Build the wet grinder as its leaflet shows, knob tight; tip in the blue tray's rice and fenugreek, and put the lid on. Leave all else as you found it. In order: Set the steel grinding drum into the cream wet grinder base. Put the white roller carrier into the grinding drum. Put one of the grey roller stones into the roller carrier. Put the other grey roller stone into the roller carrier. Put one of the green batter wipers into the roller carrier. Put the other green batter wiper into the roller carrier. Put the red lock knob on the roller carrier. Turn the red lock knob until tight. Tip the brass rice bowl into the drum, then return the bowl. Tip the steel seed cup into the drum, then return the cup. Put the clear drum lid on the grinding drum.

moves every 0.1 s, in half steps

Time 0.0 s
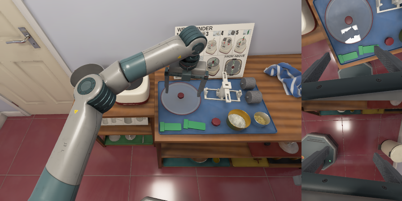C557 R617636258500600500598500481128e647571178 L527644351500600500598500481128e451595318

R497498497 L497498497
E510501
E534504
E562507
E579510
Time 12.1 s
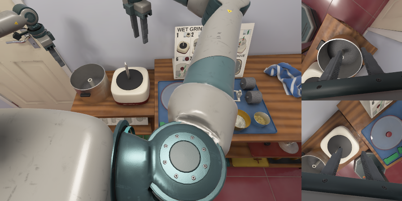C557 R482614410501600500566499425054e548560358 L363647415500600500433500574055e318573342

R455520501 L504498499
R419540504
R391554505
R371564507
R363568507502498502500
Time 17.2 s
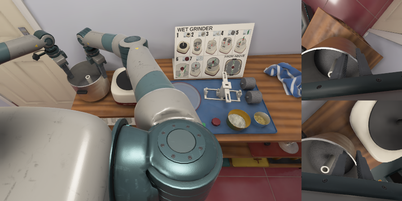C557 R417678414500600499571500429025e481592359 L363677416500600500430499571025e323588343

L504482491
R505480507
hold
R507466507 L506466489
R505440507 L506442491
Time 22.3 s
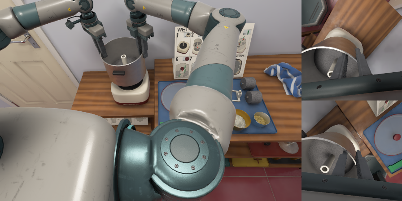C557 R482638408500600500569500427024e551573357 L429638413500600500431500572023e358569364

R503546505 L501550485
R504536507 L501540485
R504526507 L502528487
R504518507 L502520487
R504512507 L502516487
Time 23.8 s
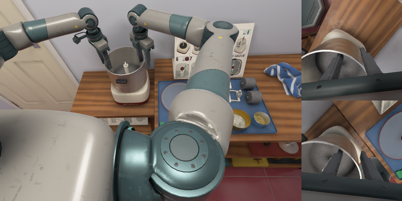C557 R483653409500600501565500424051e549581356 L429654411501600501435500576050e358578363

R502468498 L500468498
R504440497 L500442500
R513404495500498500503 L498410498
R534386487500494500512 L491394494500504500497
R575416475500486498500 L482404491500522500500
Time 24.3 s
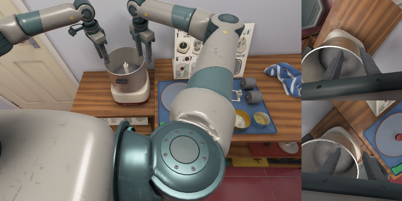C557 R485641409500600501565501424063e552575356 L429642411501600501436500577047e357572363

R615464461500478498500 L473426487500542500495
R642506453498472500500 L465454487498562500500
R654526453498470500500 L460470485498574502496
R656532453498470500500 L454478485500580502500
R655532451498470500503 L450482484500582502496
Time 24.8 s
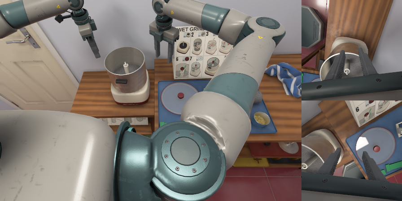C557 R512639401500600501578501438063e574574342 L422631409500600501472499596038e350566361

R653532449498470500500e596504409 L447484482500582500500
R653532449500470498500 L447484482500580500496
R653534451500470498500 L447486482500580500500
R653534451500470498500 L447486482500582502500
R655534451500470500500 L445486482498582502500
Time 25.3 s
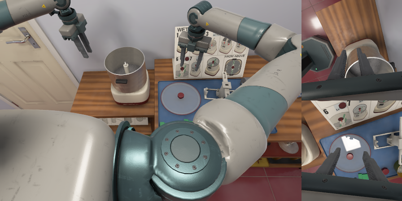C557 R544647391500600501590500456066e594575322 L412629406501600501529499596030e340565357

R654532453500470500500 L447484482498582502500
R653532451500470500500 L448484484498582500500
R651532451500470498500 L447484482500582500500
R642530455500472498500 L447486482500582500500
R627526460500476498500 L445486482500580500500
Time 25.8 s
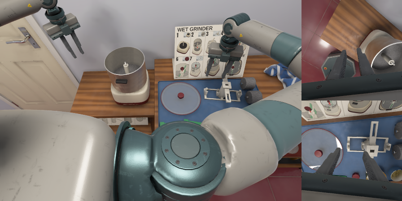C557 R575654382499600500597501476066e605575302 L401626403500600501578499563030e332564352

R602520467500480498500 L447486482500580500500e465492478
R575514475500484498500 L446486484498580500500e467488476
R544508483e505494487 L448486484498580502500
R520504490 L452488483500574502500
L465488489500554500500
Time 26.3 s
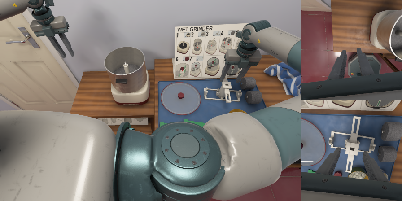C557 R590657377500600500599500486066e608574295 L391623400500600500599500511030e324561347

L480494492
hold
hold
hold
hold
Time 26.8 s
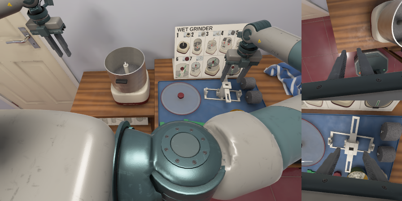C557 R591658377500600500599500486066e608573295 L389623399500600500600500499030e322561346

hold
hold
R494494499 L493498497
hold
hold
hold
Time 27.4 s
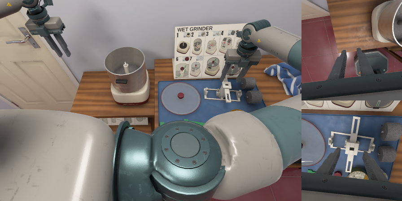C557 R590657377500600500599500486066e608573295 L388623399500600500600500499030e322561345

hold
R498518498500500500497
R498538498
R500556498
R500558498 L498500498
R498552498
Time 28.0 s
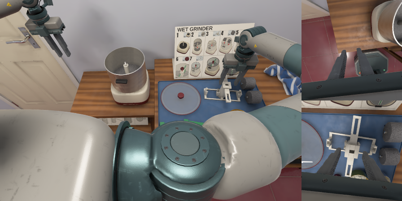C557 R590665378500600499599500486063e607576297 L388623399500600500600500499030e322561345

R498544498
R500538498
R500532498
R498522498
R498510498
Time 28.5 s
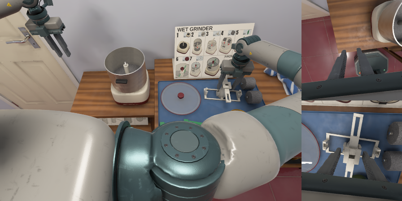C557 R590673378500600499599500486063e606579298 L388623399500600500600500499030e322561345

hold
R498498498502500502460
R498498498502500502460
R498498498500500500460
R498498498500500500490
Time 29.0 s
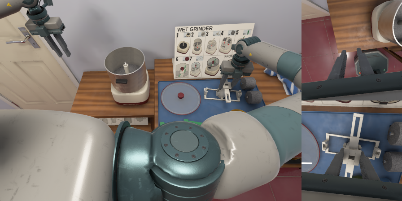C557 R590674378500600500599500486041e606579298 L388623399500600500600500499030e322561345

R498498498500500500490
R500498498500500500490
hold
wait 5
R498470498
R496436499
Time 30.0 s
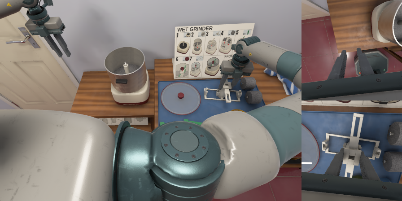C557 R590674378500600500599500486042e606579298 L388623399500600500600500499030e322561345

R492390500
R478364500
R441368510
R400388522500498500500e485472546
R365414531500496500500
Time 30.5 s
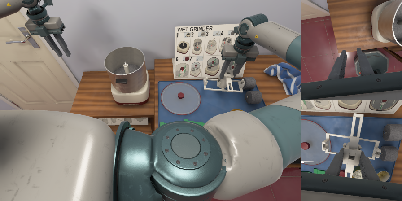C557 R583650379500600500599500486042e607573298 L388623399500600500600500499030e322561345

R350428536500494500500
R346434535
R344436535500496500500
R343436533500496502500
R344436535500494502500
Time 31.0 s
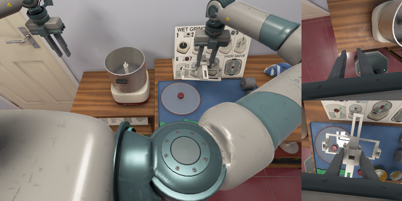C557 R552637387500600500599500490042e599570315 L388623399500600500600500499030e322561345

R344438535e425480605
R344438535500496500500
R342444536500496500500
R340452536500494500500
R338466536
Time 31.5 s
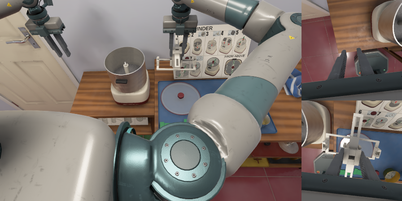C557 R523626394500600500600500492042e582566337 L388623399500600500600500499030e322561345

R336478537500494502500
R334488537
R334492537500496502500
R334496537502496500500
R338498536502494500500e354492568
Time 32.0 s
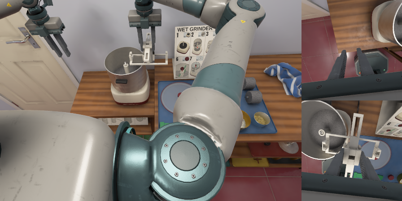C557 R486623403500600499600500496042e555565355 L388623399500600500600500499030e322561345

R346502535
R361504530502496502500
R387506525
R414504519502498502500
R449500512
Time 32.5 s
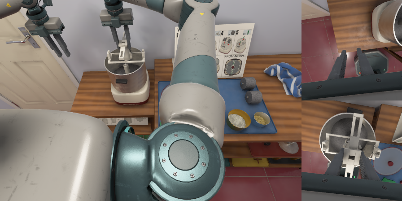C557 R458624410500600499600500499042e530564364 L387623399500600500600500499030e321561345

hold
hold
hold
hold
hold
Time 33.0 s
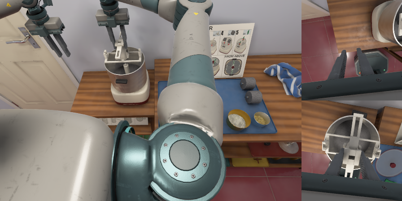C557 R455624411500600500600500499042e527564364 L388623399500600500600500499030e322561345

hold
hold
R505500497
hold
hold
hold
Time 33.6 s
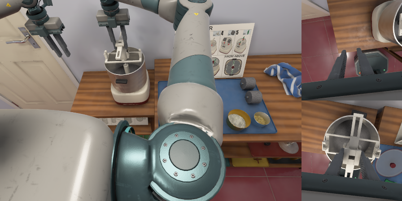C557 R456625411500600500600500499042e528564364 L387623399500600500600500499030e321561345

hold
R503508495500498500500
R503524495
R503548495
R503568495
R504580497
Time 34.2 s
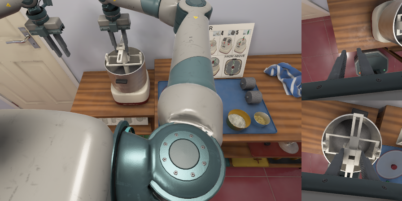C557 R456631410500600500600500500042e528568364 L387623399500600500600500499030e321561345

R504586497
R502586498
R502582498
R501570496
R502554498
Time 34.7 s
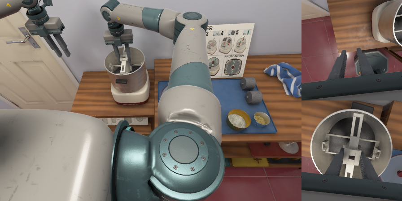C557 R456649410500600500600500500042e527578363 L387623399500600500600500499030e321561345

R502540498
R502530498
R502526498
R502526498
R502526498
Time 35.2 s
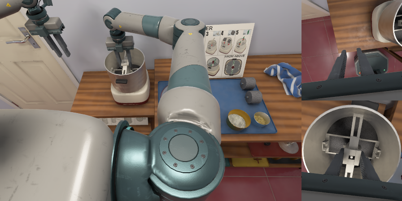C557 R456657410500600500600500500042e527582363 L387623399500600500600500499030e321561345

R504524497
R504516497
hold
hold
R502502498500500500516
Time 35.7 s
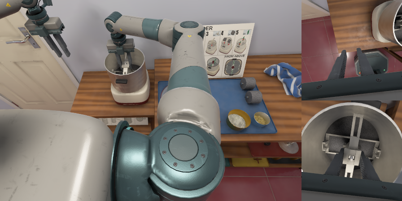C557 R456660410500600500600500500042e527584363 L387623399500600500600500499030e321561345

hold
hold
hold
R501492496
R502470498
